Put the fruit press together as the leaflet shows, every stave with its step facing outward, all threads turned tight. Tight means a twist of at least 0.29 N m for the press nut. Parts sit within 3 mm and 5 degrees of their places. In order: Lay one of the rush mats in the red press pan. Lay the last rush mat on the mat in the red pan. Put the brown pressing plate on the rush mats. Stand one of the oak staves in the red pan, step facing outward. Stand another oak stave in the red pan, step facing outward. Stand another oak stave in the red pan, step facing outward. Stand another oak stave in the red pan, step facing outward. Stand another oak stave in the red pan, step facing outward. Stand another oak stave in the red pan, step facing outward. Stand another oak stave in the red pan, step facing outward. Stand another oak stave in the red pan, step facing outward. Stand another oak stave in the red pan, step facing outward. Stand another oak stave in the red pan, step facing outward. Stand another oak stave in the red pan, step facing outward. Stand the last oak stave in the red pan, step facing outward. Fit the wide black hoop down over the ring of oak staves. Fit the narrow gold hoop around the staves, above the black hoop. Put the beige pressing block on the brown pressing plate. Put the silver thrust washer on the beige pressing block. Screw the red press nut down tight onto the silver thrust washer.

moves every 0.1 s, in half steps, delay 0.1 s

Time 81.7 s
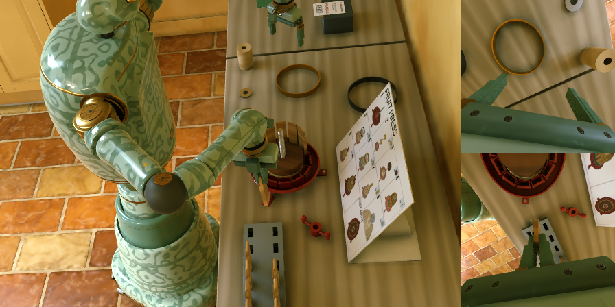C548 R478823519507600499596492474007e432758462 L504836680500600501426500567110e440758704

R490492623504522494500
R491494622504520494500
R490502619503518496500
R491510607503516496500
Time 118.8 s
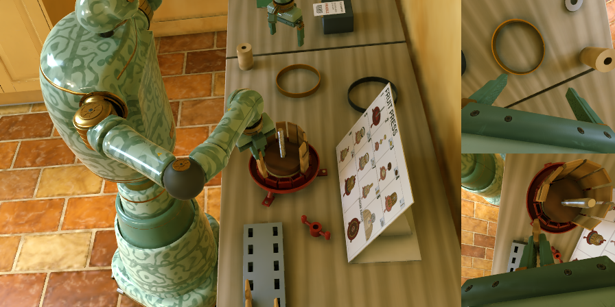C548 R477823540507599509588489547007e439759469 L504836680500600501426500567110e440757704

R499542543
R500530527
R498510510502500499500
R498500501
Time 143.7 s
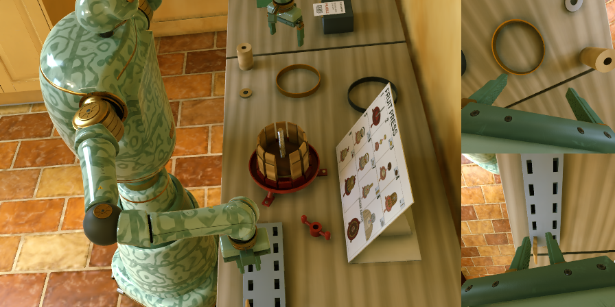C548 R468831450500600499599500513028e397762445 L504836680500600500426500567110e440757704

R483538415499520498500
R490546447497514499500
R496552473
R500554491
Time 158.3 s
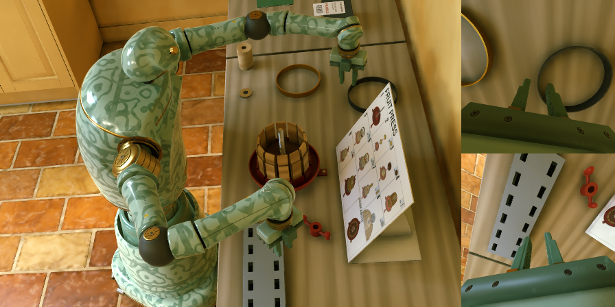C548 R489837469501600499579500562025e420790448 L552860642500600501594501465030e481803658

hold
hold
hold
L500524500503500501500
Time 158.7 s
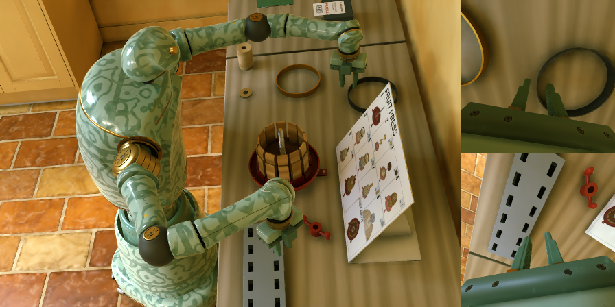C548 R489837469501600499579500562025e420790448 L552862642500600501594500467030e481804658

L500546500
L500536500
L500510500500498500470
hold
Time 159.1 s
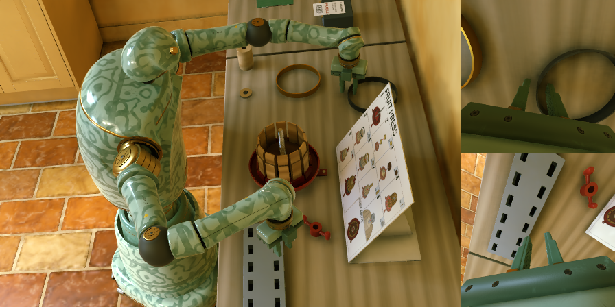C548 R489837469501600499579500562025e420790448 L552869642499600502594501467030e482807656

L497498499499500498500
hold
L498496501
L494480501500504500500
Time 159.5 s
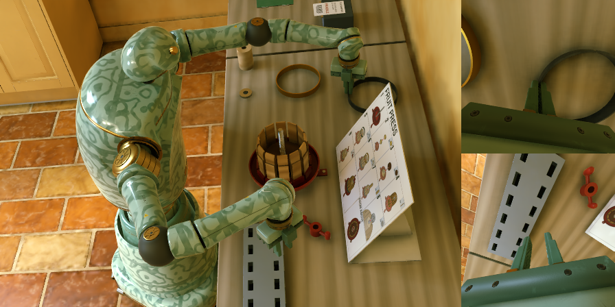C548 R489837469501600499579500562025e420790448 L552869642500600502595500468003e481807657

L485462501500512500500
L464456500500524500500
L437460500500536500500
L411468500498554501500
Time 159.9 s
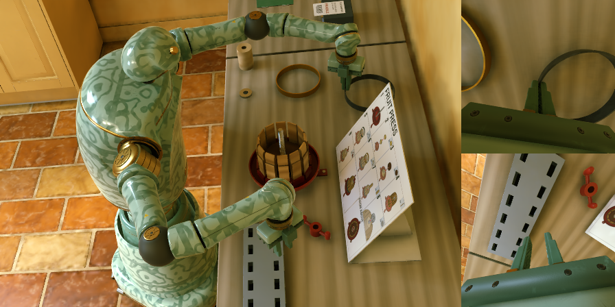C548 R489837469501600499579500562025e420790448 L548863642500600502591501459003e480804664

L390476499498570501500
L379482499498582501500
L377488498498586501500
L378494498498586501500
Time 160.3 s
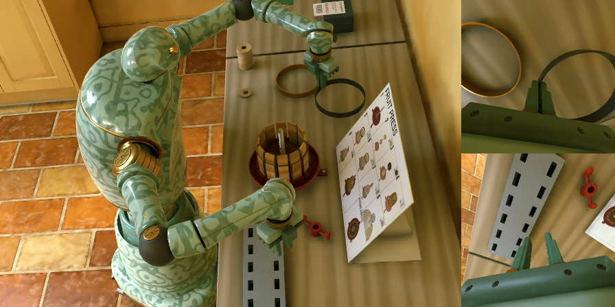C548 R489837469501600499579500562025e420790448 L526858641500600502560501420003e470799685

L378500498499586503500
L383506498499580503500
L387514498498572501500
L410524498498556501500
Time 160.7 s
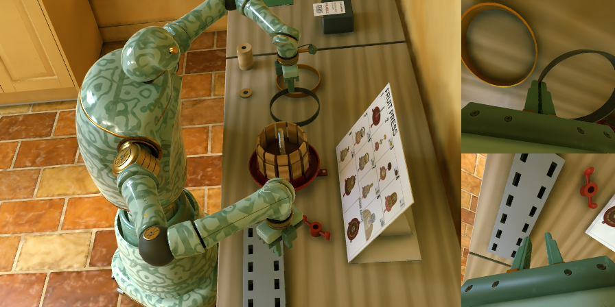C548 R489837469501600499579500562025e420790448 L501858639500600501501501400003e459798697

L437534498499540503500
L463540498499524503500
L484540499498512501500
L493522499
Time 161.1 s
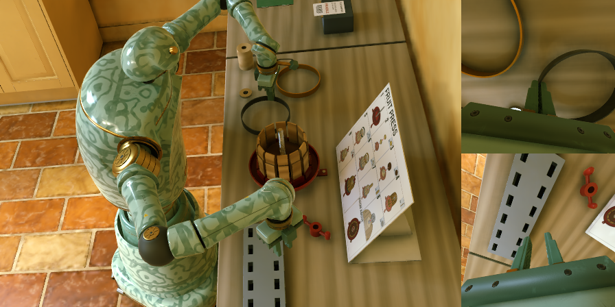C548 R489837469501600499579500562025e420790448 L486865638500600501470501405003e455801702

L497506499498502501500
hold
hold
L498500501500500500517
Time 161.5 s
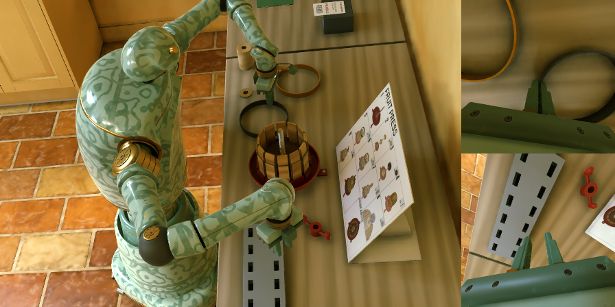C548 R489837469501600499579500562025e420790448 L486869638500600500467500405003e455802702

hold
hold
hold
L500494500
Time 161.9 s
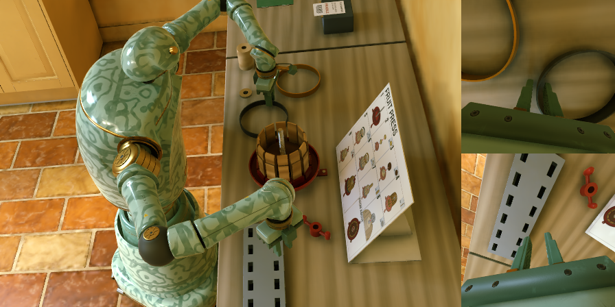C548 R489837469501600499579500562025e420790448 L485869638500600500467500405020e454802702

L500472500
L501446502
L510422511
L520412523
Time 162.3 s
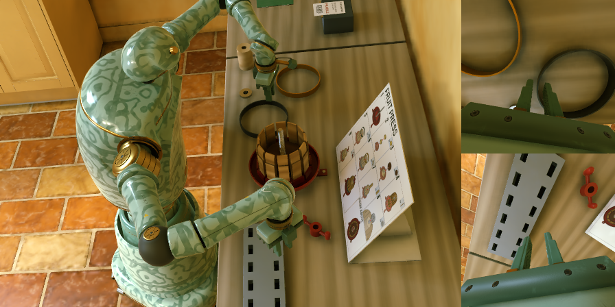C548 R489837469501600499579500562025e420790448 L486861638500600500467500405020e454800702

L537414540
L547424550
L544448549
L536472540
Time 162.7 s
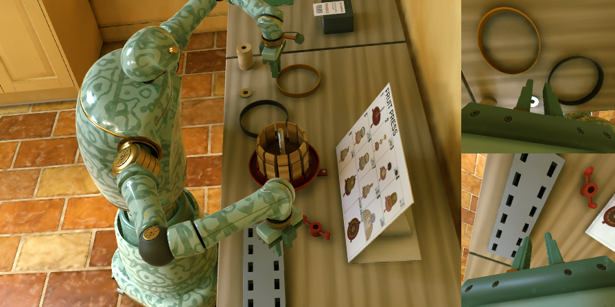C548 R489837469501600499579500562025e420790448 L495842649500600500468500405020e450792705

L520490523502500499500
hold
hold
hold
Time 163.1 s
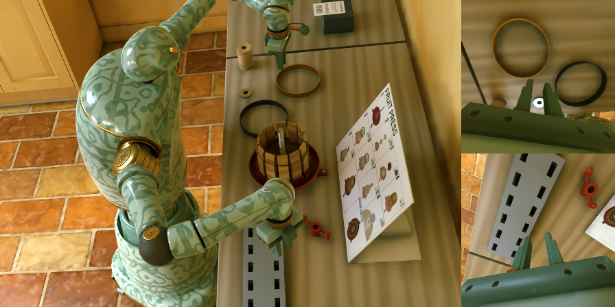C548 R489837469501600499579500562025e420790448 L498841652500600500468500405020e449791705

B496500500
B484500501
B469501501
L492494502 B462501501
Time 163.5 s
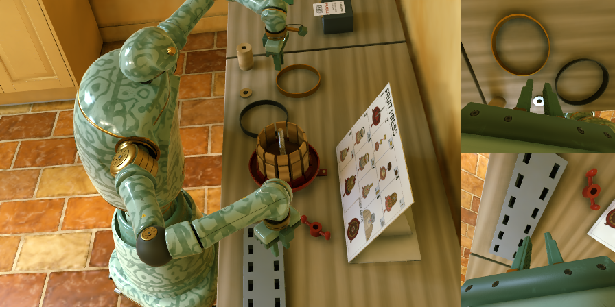C548 R486838470500600499579501562025e417790448 L494842652499600501468500405020e447791705

B467501501
B481500501
R506506499501498502500
hold
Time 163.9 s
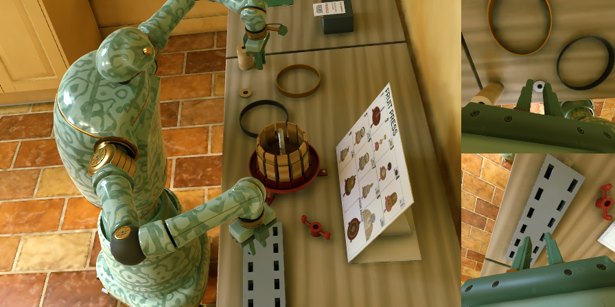C548 R473837471501600499578500562025e404790450 L481841654500600501468501405020e433791707

hold
hold
hold
hold
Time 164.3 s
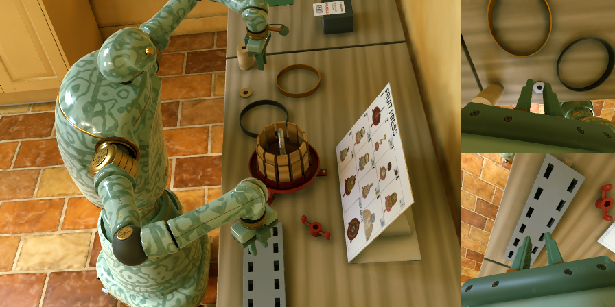C548 R473837471501600499578500563025e404790449 L482841654500600501468501405020e433791706

hold
R500498500
hold
R500498500500500500540
R499486507500502500540 L502498495498512501500
R498468519502506499540 L507498483494530505540
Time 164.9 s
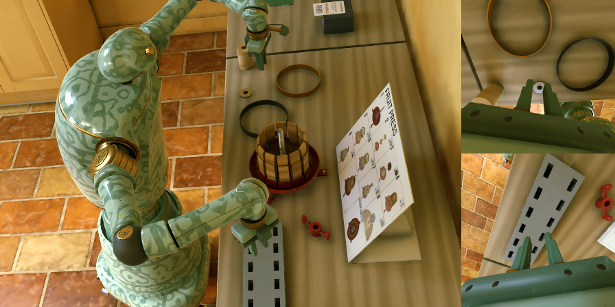C548 R474837471500600499578500563030e404790450 L482841654500600501468501405020e433791706

R498458541503512496540 L512502474490550507540
R497456571504516496540 L514512469486566507540
R498464599506522495500 L514520466481578507540
R496476618509526496500 L514524466479584506540
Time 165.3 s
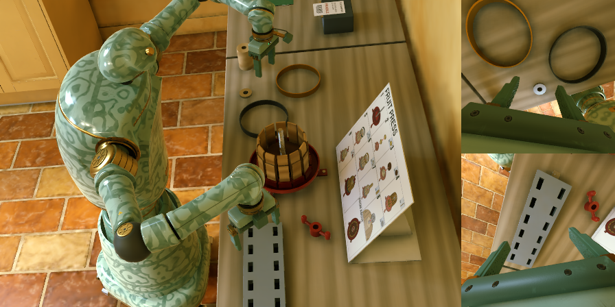C548 R473828483503600502584496554110e408786451 L485843648493600493432490427082e439792702

R496488627509530496500 L514524469475586503513
R496494631511534495500 L512524470471588501500
R496496631513534494500 L512524470470586497500
R496498631513536496500 L512524470469582495500
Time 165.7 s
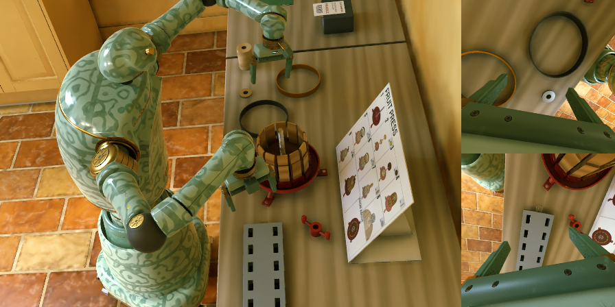C548 R472826507508600506593491536110e415785455 L488848642484597483404480478110e443794699

R497500633515538495500e565492541 L511526472466582494500
R497500633517538494500 L512530474465578493500
R497498633518538496500 L509532478467570492500
R496498631519538497500 L505532482471558492500
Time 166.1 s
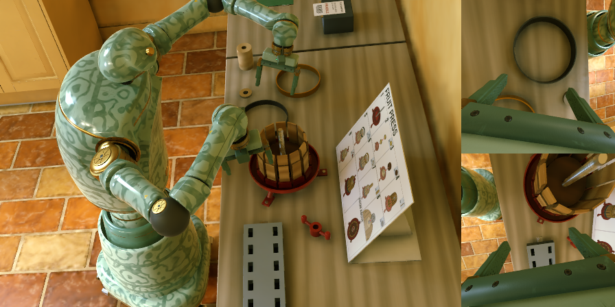C548 R470826535515598513598484508110e428784464 L491854636474593472410487541110e448798695

R498498631519538497500 L501532488479538495500
R497498633519536497500 L499534494489520496500
R496502631519536497500 L500526500495508498500
R496508631520536499500 L500512500
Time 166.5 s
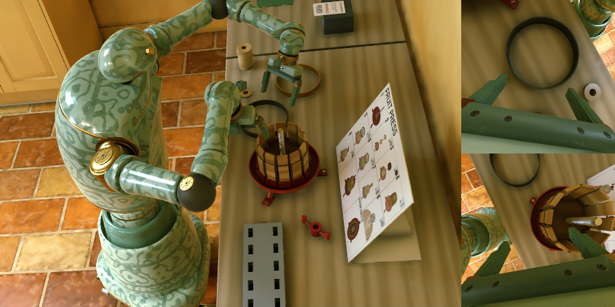C548 R468826564521596521596484478110e443783481 L491862633469589467426499568110e450803692

R498524626520534499500
R498540617518532500500
R497562602518528500500
R498582586518526500500
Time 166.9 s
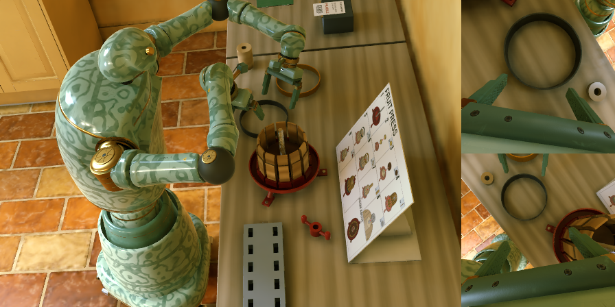C548 R467831590527593527587489453110e454787503 L492863633468589467427500569110e450804692

R500600563516524501500
R501614542515524499500
R500606522513518498500
R498586510509510500500
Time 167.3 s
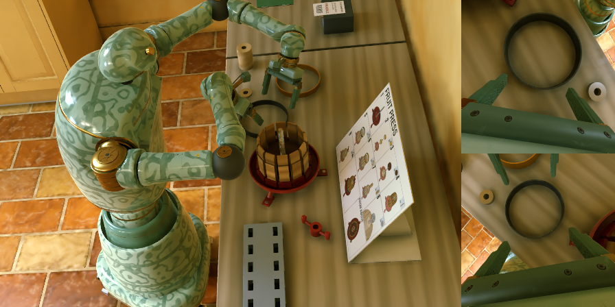C548 R466851605531589532577496436110e458802515 L492863633469589467427500568110e450804692

R499556503
hold
R499504498
hold
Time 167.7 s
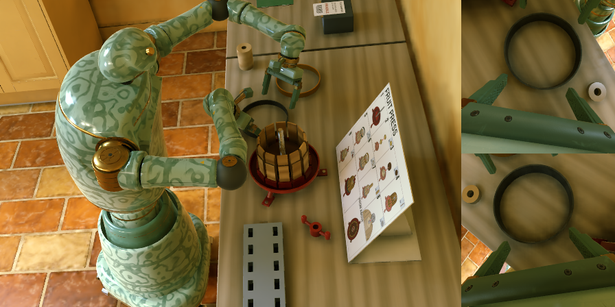C548 R466864606532588535574499433110e458811515 L492863633469589467427500568110e450804692

hold
R500510500 L498510501
R501526502 L498526501
R503534505 L497532499
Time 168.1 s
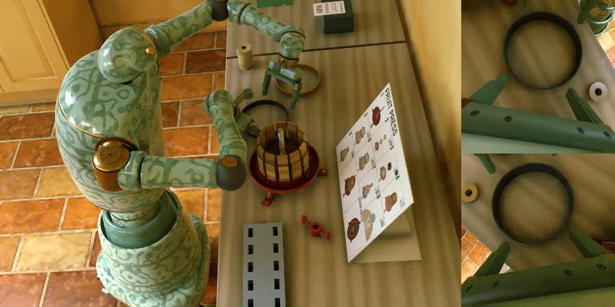C548 R466867606532588534574499433110e458813515 L491866633468589467427500568110e450805692

R503528505 L496526496
R506516508 L491514491
R511508513498502501500 L487506487
R514508515 L489502492501498502500
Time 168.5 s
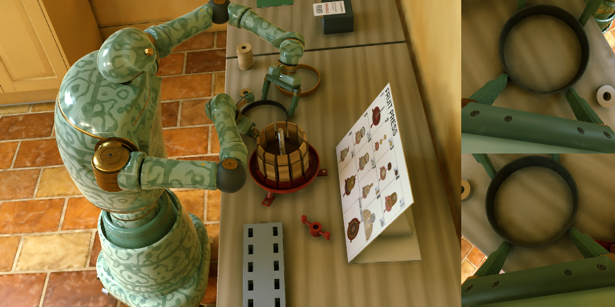C548 R467869607532589534574499433110e458814517 L490869632469589467427500568110e450807692

L491502491
R512508512503500496500
hold
hold
R512492512 L490486489497500504500
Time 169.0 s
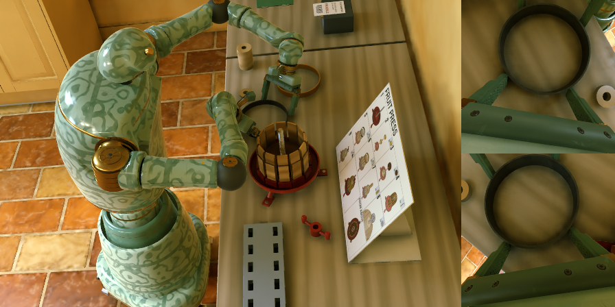C548 R467869607531589533574499433110e458814517 L490869632470590468427500568110e450807692

R512466512 L490460489
R512430512 L488428490e497462504
R509402509 L486406489
R509392509 L487398487
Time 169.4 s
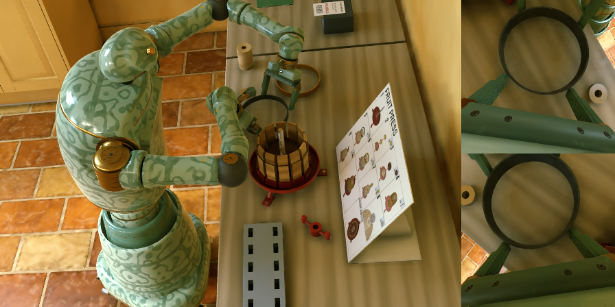C548 R467861608531590532574499433110e459807518 L491859632470590468427500568110e450799692

R510390506 L488400486
R512392501 L489400478
R513392491 L491398469
R515396477 L494402456
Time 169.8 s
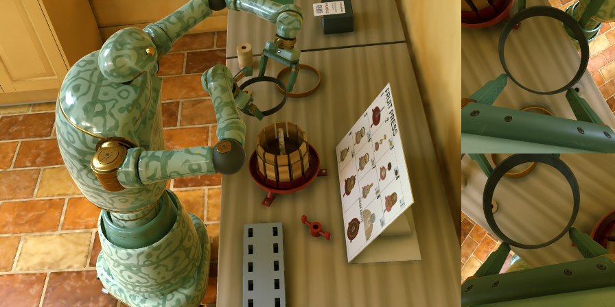C548 R467841607531590531574498432110e458796517 L491840631470590468427500568110e449792691

R518404464 L496410442
R521418447 L499424427
R524432432 L502438410
R527448420 L505454397
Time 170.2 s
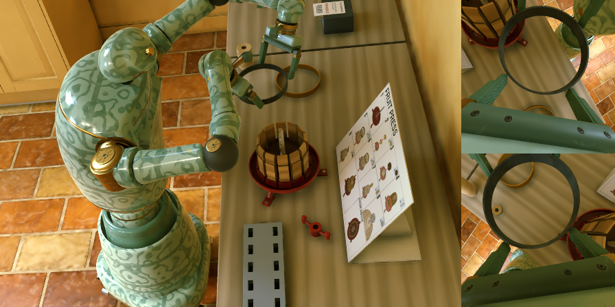C548 R470821595531590531574498432110e454784504 L494819620470590468427499568110e455781678

R528466412 L506470390
R527480411 L505484388
R528488408 L506492386
R528496408 L506498386
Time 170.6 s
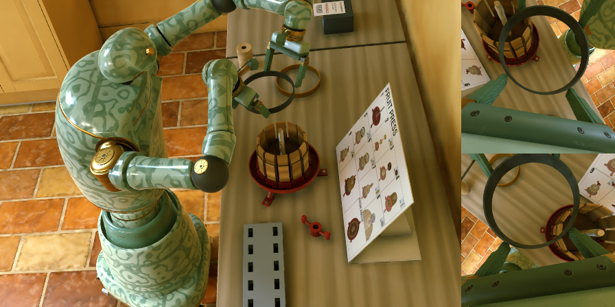C548 R475815578531590531574498433110e449784490 L498814602470590469427499568110e460778664

R528500408 L507504383
R525504412 L505510388
R525508421 L503514398
R520520441 L500524418
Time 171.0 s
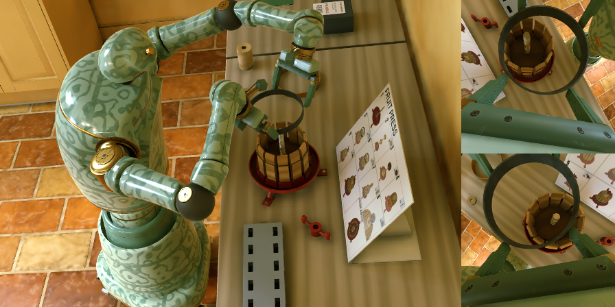C548 R480816554531590532574498433110e437789471 L504815579469590469426499568110e463780635

R516532465 L496534442
R513538487 L491542464
R510540502 L489544478
R508530507 L488532484
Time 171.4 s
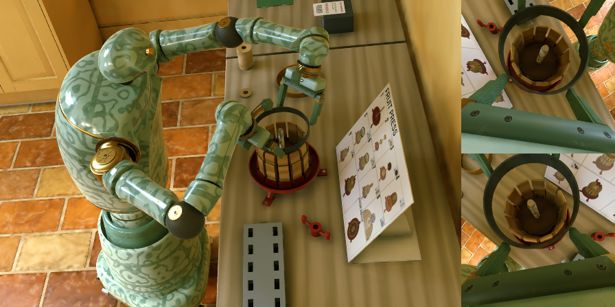C548 R482824546531590532574498433110e433795466 L506823571470590469426499567110e463785629

L486512485
R506498508 L486502485
hold
hold
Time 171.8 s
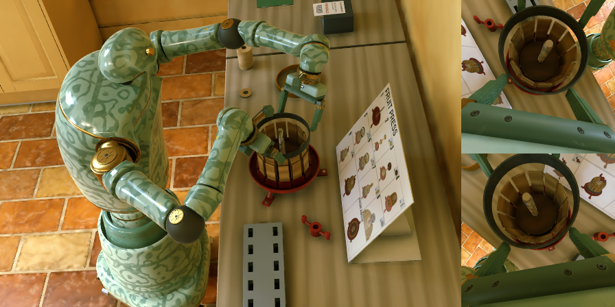C548 R482827546531590531574498433110e433796465 L505826571470590468426499568110e464786630

R506500508504500498500 L486506485494500505500
R506504508501500502500 L484514486492500506500
R504516509 L484526486492502506500
R506530508502502499500 L486536485
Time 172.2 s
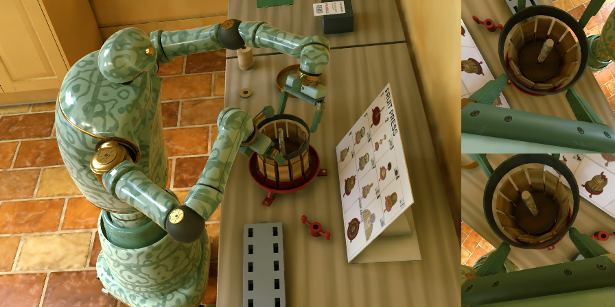C548 R482829546529591530574498433110e434796466 L505829571469589467426499567110e464788631

R506534508 L486538485
R509530509 L486534485
R507518510 L487522487
L486508485
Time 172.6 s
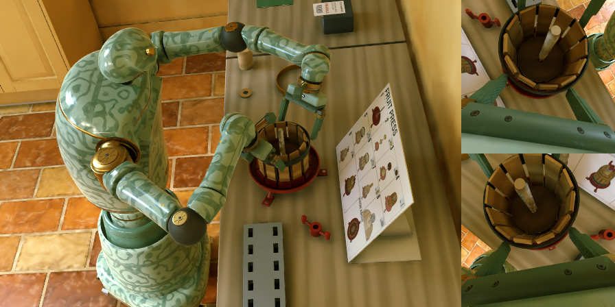C548 R482836546528591529574499433110e434799466 L505836571468589467426499568110e465792633

R506498508
hold
hold
R509498509 L487502487
